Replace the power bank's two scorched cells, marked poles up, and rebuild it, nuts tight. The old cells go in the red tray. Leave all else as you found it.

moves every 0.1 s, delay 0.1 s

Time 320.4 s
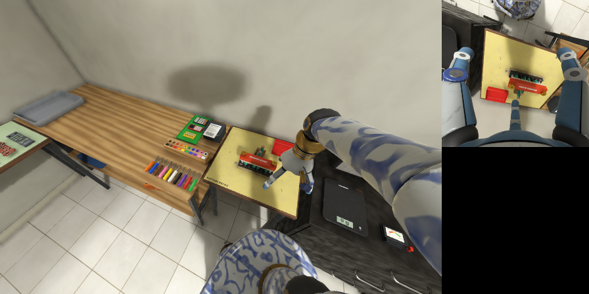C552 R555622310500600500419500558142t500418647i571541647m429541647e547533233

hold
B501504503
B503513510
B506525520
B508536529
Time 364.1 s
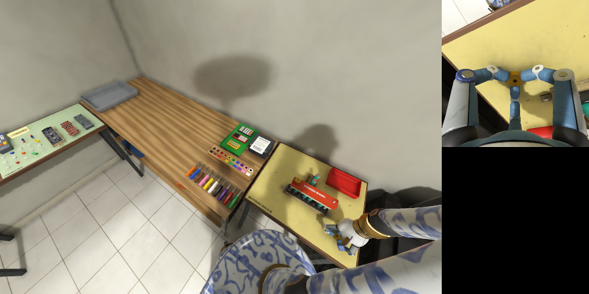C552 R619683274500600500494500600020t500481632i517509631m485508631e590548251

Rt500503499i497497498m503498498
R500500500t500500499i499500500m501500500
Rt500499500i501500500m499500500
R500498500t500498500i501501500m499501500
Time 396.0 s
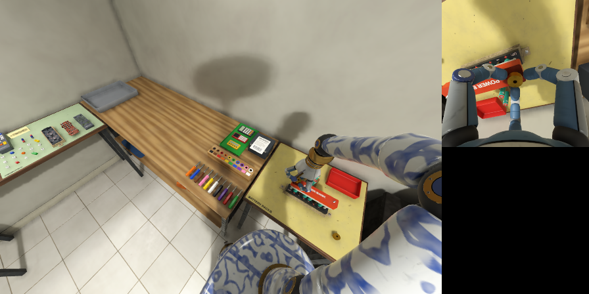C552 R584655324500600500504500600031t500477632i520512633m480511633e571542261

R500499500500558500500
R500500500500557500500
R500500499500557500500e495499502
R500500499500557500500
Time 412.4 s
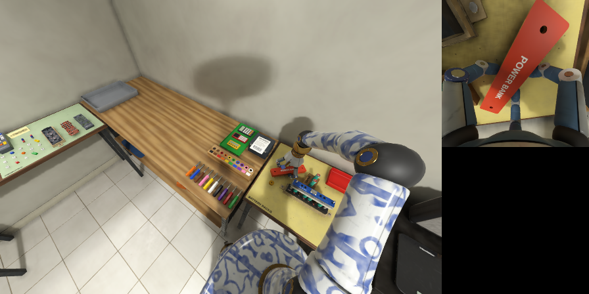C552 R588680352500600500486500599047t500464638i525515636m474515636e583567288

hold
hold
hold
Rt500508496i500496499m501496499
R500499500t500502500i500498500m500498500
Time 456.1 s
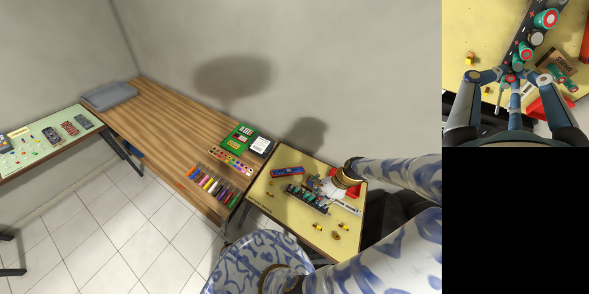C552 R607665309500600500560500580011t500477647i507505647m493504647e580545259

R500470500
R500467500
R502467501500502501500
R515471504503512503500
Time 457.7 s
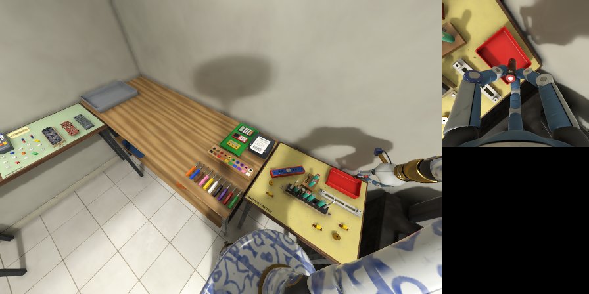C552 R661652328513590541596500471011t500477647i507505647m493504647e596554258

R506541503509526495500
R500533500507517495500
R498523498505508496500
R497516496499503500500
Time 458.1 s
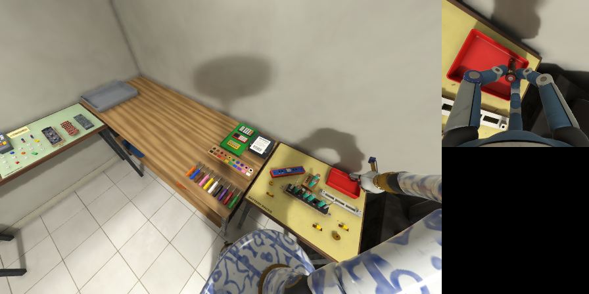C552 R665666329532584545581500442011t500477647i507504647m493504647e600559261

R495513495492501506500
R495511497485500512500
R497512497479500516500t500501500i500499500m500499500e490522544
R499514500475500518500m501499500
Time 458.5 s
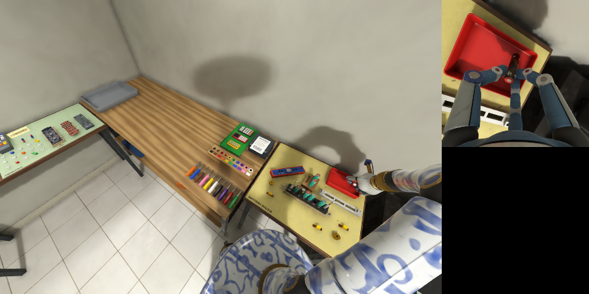C552 R663671327526590536580501441011t500476647i507504646m493504647e598561268

R501514501476500517500t500503499i500498501m502499499
R501511501481500513500t500505498i500497501m504497498
R501508501487500508500t500508496i500496500m505496496
R500505501t500510496i499495499m506494496
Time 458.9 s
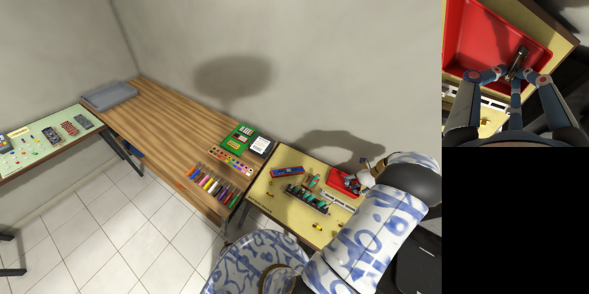C552 R662677326502600503580500441013t500475647i507505648m492506647e600577283

R500502501498500501500
hold
hold
Rt500491500i501499498m500499500
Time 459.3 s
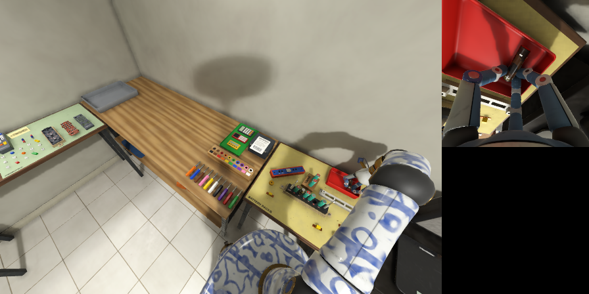C552 R662678327500600500580500441012t500476647i508505648m494506647e601582285

Rt500484499i503499497m500500499
Rt500480498i505501498
Rt500491499i501501499m499501500
Rt500504501i499500501m498500501
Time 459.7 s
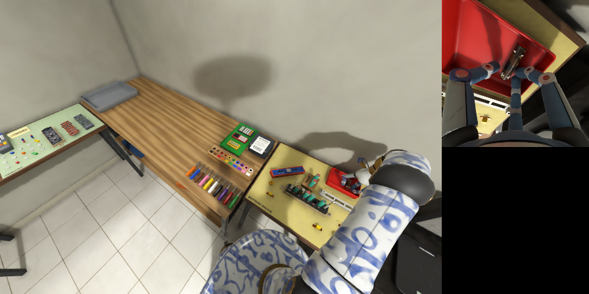C552 R662678327500600500581500441022t500462646i510504645m494505646e601582285

Rt500509501i498500501
Rt500508501
Ri499500500
hold
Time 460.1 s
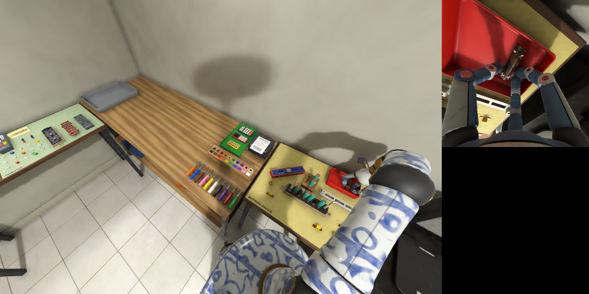C552 R662678327500600500581500441019t500467647i509505646m492505647e601582285

hold
hold
R501499499
R502498498
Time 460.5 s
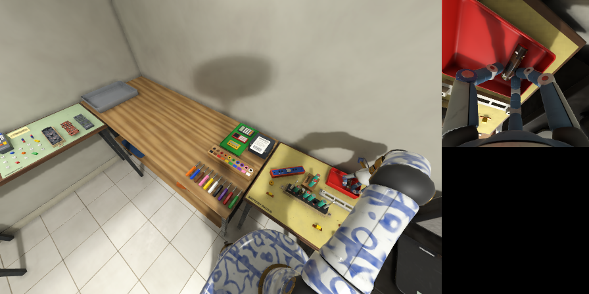C552 R662678327500600500581500441019t500468647i509505646m492505647e601582285

R502495499
R500492500
R500487500
R499481500500499500500
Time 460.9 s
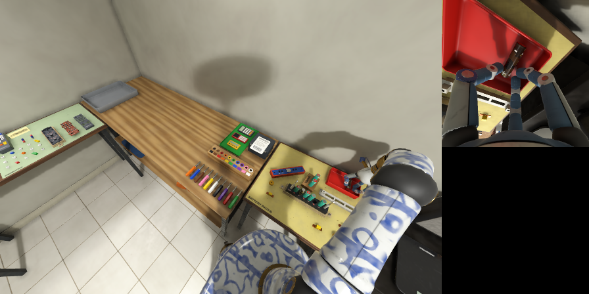C552 R663676326500600500581500441019t500468647i509505646m492505647e601581284

R497473500500495500500
R492467502500491500500
R477469506500486500500
R463476510500484501500
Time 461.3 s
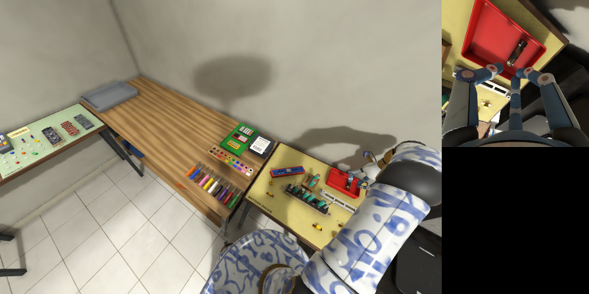C552 R660664327501600500586500448019t500468647i509505646m492505647e598575283

R453486513499484501500
R450495513499485500500
R448500514500486500500
R449500513500486501500
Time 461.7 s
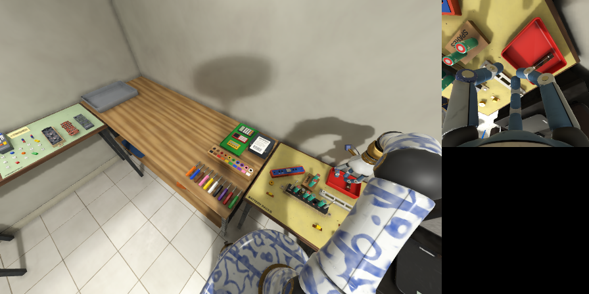C552 R641659332501600500595499469019t500468647i509505646m492505647e587564282

R455500512500488501500
R464500510499490500500
R475503507499493501500
R487505504500495501500
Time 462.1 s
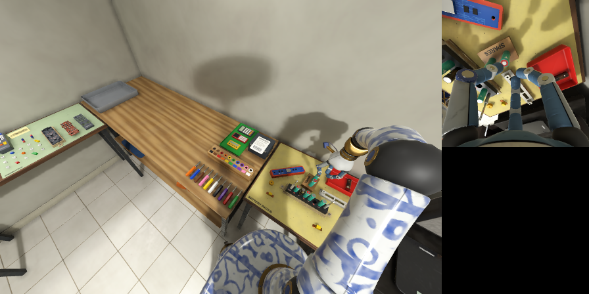C552 R623659336501600500599499486019t500468647i509505646m492505647e578558281

R496504501
hold
hold
hold
hold
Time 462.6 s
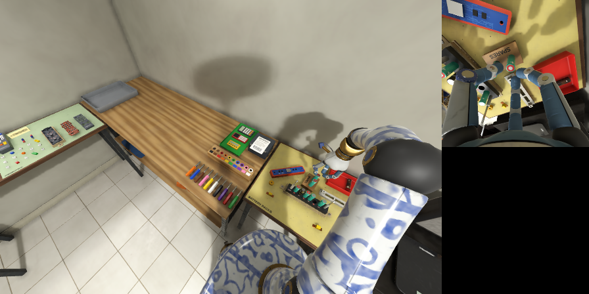C552 R621661337500600500599500489019t500468647i509505646m492505647e577557282

R499506499
R499513499
R499516500
R500514500
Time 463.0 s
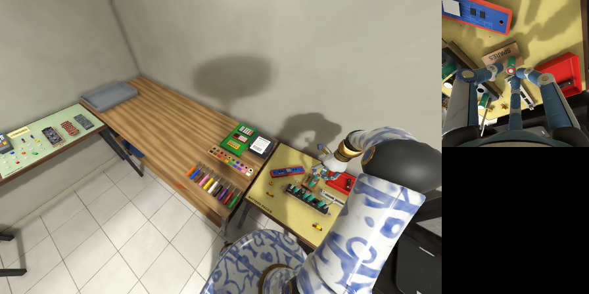C552 R621664337500600500599500489019t500468647i509505646m492505647e578558282

R499510500
R498506500
R498503500
hold
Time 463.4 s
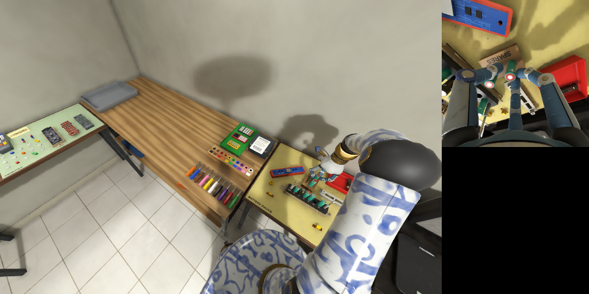C552 R620668337500600500599500489019t500468647i509505646m492505647e578560284

hold
hold
Rt500511500i498499500m501499500
hold
hold
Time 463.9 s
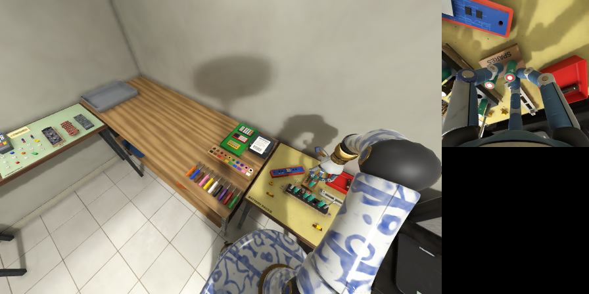C552 R620668337500600500599500489018t500468647i509505646m492505647e578560284

Rt500506499i498498500
Rt500508498i497497499m502498499
Rt500511497i496495498m502496498
Rt500512496i495493497m503495497
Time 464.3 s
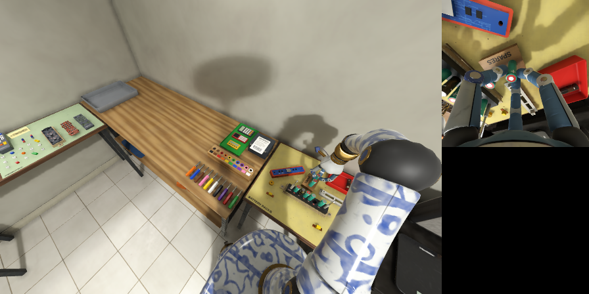C552 R620668337500600500599500489012t500477647i508506647m492506647e578560284

Rt500512495i495491496m504493496
Ri494489495m504491496
hold
hold
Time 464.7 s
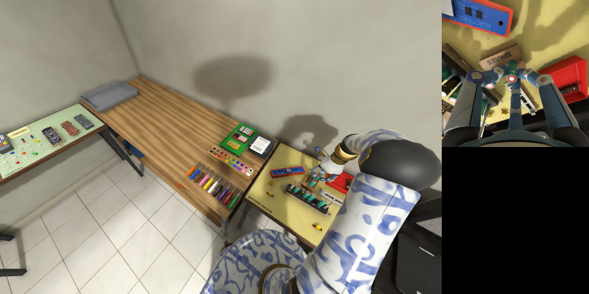C552 R620668337500600500599500489011t500479647i508506648m492506647e578560284

R500495500
R500490500
R500484500
R500480500500498500500
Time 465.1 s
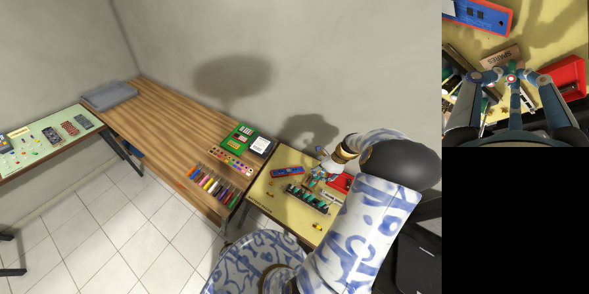C552 R620667337500600500599500489011t500478647i507505647m492505647e578559283

R500473499500488500500
R499468497500477500500
R496467490499466500500
R493470482499460500500
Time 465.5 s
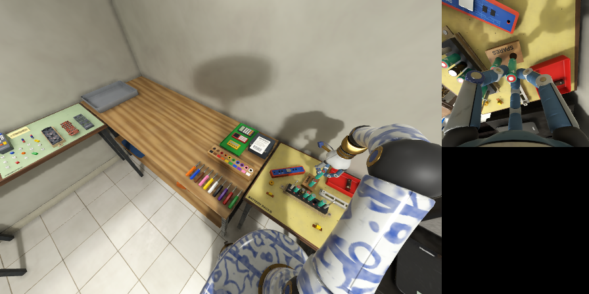C552 R620656336500600501600500505011t500478647i507505647m492505647e576555279

R489480471499458500500
R487490463500460500500
R488497465500467501500
R490500472499475501500
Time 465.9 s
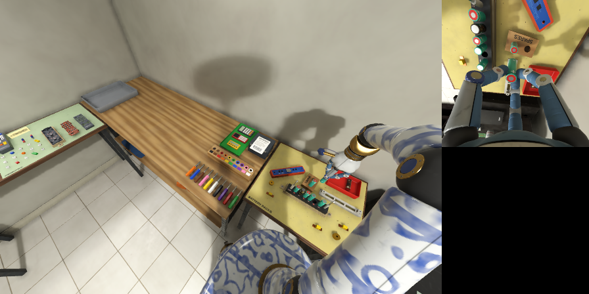C552 R616647325501600501580499559011t500478647i507505647m492505647e574546267

R494504483499483500500
R497505492499489500500
hold
R500501500
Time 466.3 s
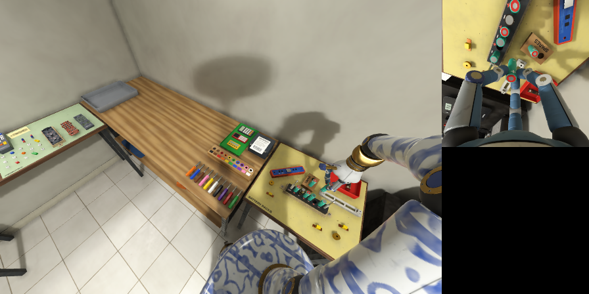C552 R614648317501600500561499579011t500478647i507505647m492505647e572543261

hold
hold
hold
R500500500500499500500
hold
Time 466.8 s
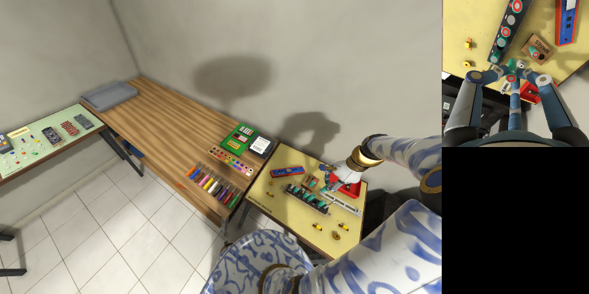C552 R614648317500600500560500580011t500478647i507505647m492505647e573543261

hold
R496502495502500499500
R491506489505500497500
R485510482509500494500
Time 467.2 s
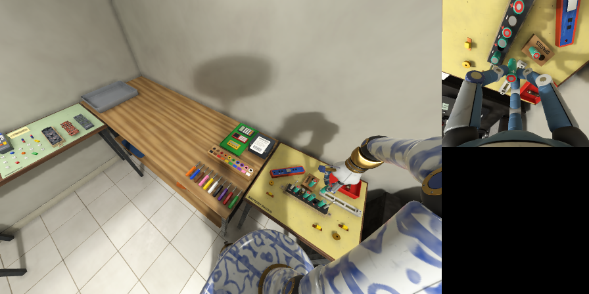C552 R612649316501600502559498580011t500478647i507505647m492505647e572542260

R482514477511500492500
R483517479511500492500
R487518484510500493500
R493515490508500495500
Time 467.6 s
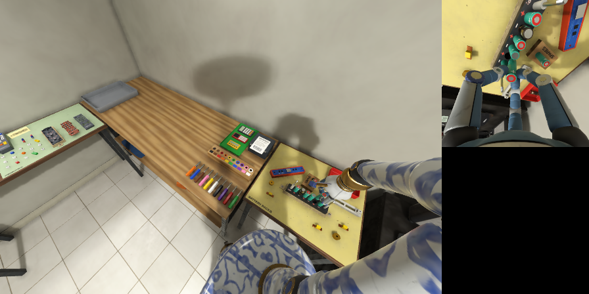C552 R606656308512598517558479579011t500478648i507505647m492505647e565537252

R496511494506500496500
R498508498
R499506500
R499504499
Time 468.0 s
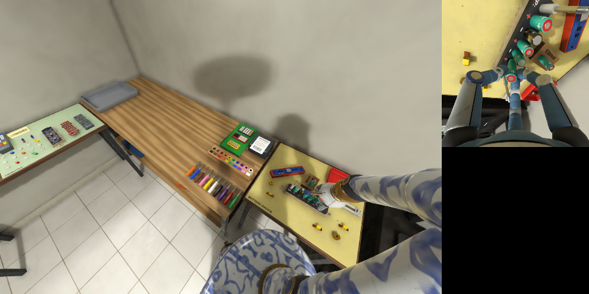C552 R605660306517596524557471577011t500478648i507505647m492505647e564537250

R499501498
R499500498
R499500499
R501500501496500503500
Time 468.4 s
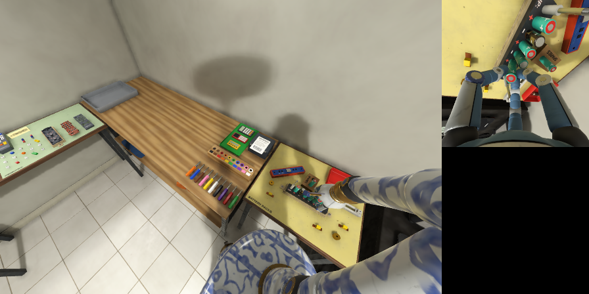C552 R604661305516596524557471577011t500478648i507505647m492505647e564537250

R503501503493500505500
R503501503494500504500
hold
hold
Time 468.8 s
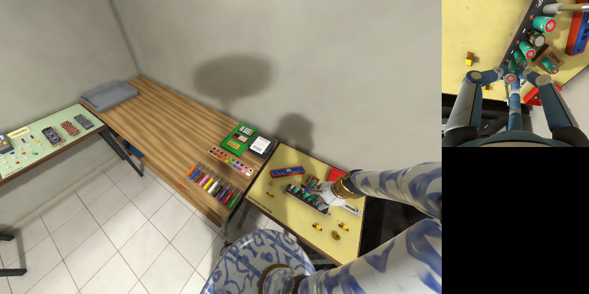C552 R605661306512598517558479579011t500478648i507505647m492504647e566538253

hold
R501501502497500503500
R503502504494500505500
R505503506492500506500
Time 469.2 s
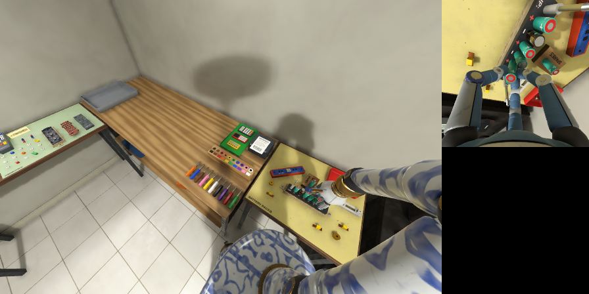C552 R605662307509599514559483579011t500478648i507505647m492504647e567538254

R505503506491500506500
R504504505492500506500
R503506504493500505500
R502508503496500503500
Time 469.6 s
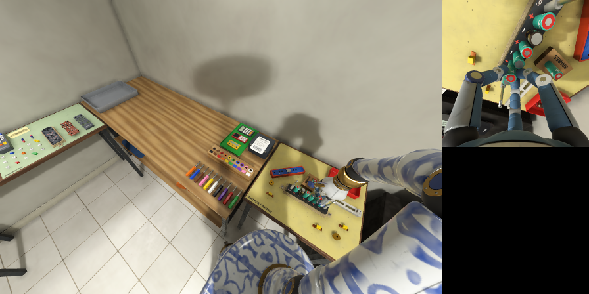C552 R607663308502600504559496580011t500478648i507505647m492504647e572542260

R501509502498500502500
R500507501
R500504500
hold
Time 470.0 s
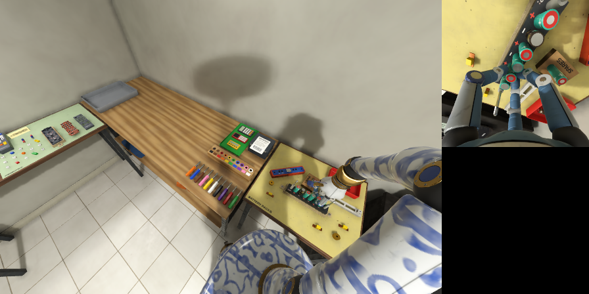C552 R607666309498600499559502580011t500478648i507505647m492504647e575545264

hold
Rt500488500i502500499m499501500
Rt500480498i504500498m499501499
Rt500482497i505501498m499502499
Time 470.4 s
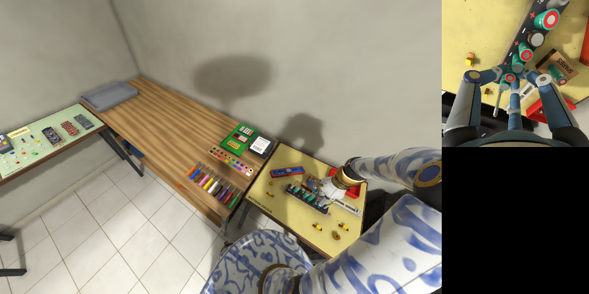C552 R607667309498600499559501580012t500475648i507504647m492504647e575545264

Rt500486498i502501499
Rt500499501i499500501m500500501
Rt500505502
Rt500507501i498500501
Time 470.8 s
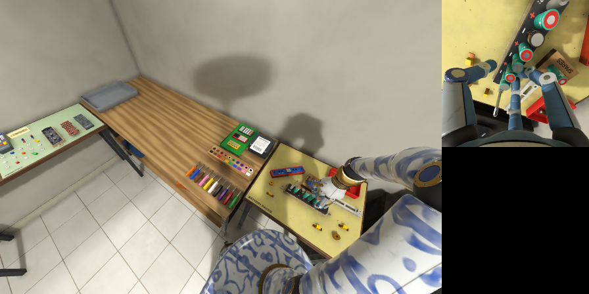C552 R607667309498600499559501580027t500457646i510505646m491506647e575545264

Rt500505500
hold
hold
hold
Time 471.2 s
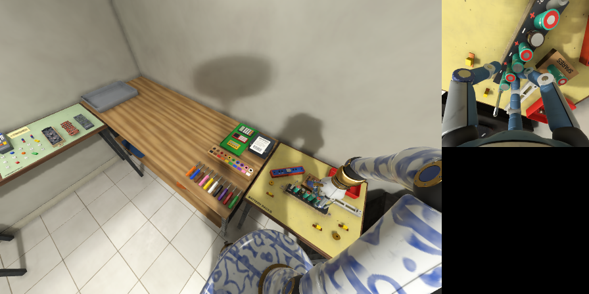C552 R607667309498600499559501580022t500464647i509505647m491505647e575545264

R501500501
R501498502
R501495501
R500491500
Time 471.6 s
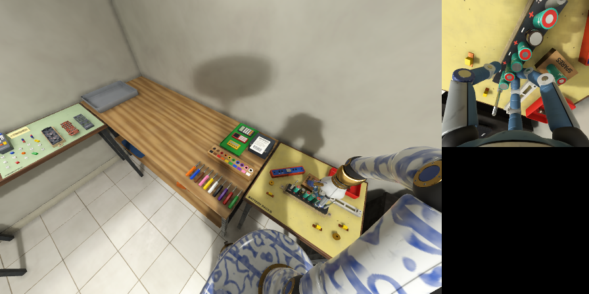C552 R607666310498600499559502580022t500464647i509505647m491505647e575545264

R500487500
R498483501
R490483508500500499500
R480486515
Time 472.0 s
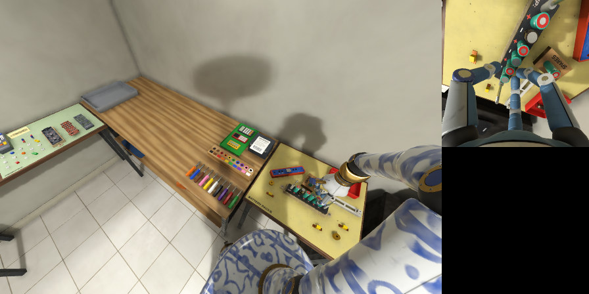C552 R607660310499600500559501580022t500464647i509505646m491505647e573543262

R472492521500500499500
R470497522
R479503515
R489507508
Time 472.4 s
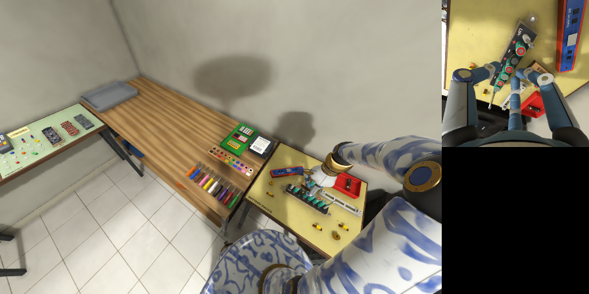C552 R597657317500600500559500580022t500464647i509505646m491505647e568542263

hold
hold
hold
hold
R500500500
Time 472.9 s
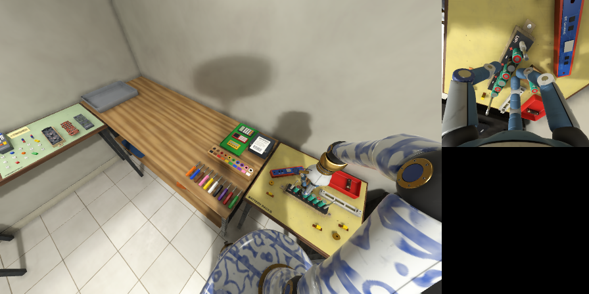C552 R594659319500600500559500580022t500464647i509505646m491505647e567543265

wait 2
R501507500
R501513501
R501516501
R500514500
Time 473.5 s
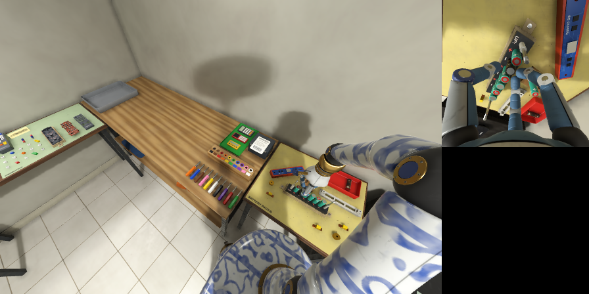C552 R594663319500600499559501580022t500464647i509505646m491505647e568544266

R499510498
R499506498
R499503499
hold
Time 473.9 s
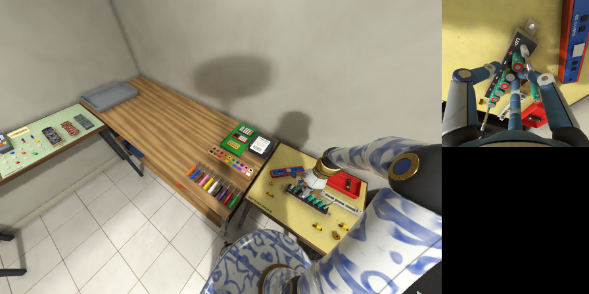C552 R594667319500600500559500580022t500464647i509505646m491505647e570545269

hold
hold
Rt500513500i498499500m502499500
hold
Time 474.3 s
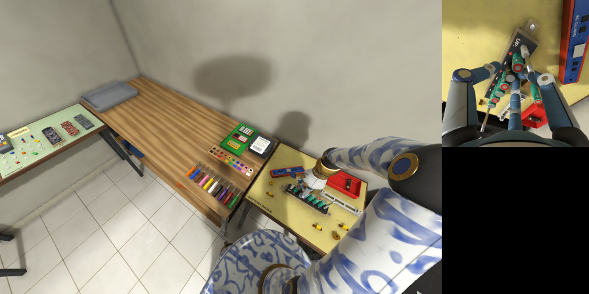C552 R594667319500600500559500580022t500464647i509505646m491505647e570545269

hold
Ri498498500m502499499
Rt500505499m502498498
Rt500507499i497497499m503497498
Rt500508498i496496498m504496497
Rt500509497i496495496
